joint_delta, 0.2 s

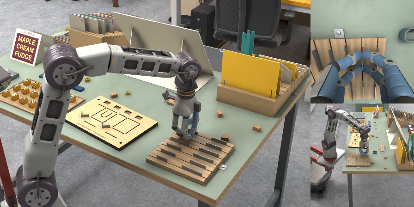R joints 13 14 92 0 74 -39, 805 -114 878, -1 0 -100, 90 44 -1, 0, tips 18 -7 146, 18 7 146, -18 6 146, -18 -7 146. Torso joints 111. Base. Camera 124 -1143 1758, 41 74 -53, 87 -50 -3

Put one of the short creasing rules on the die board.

R500497480500523500500t500507496i500489495m500487494r500512494 B500500500
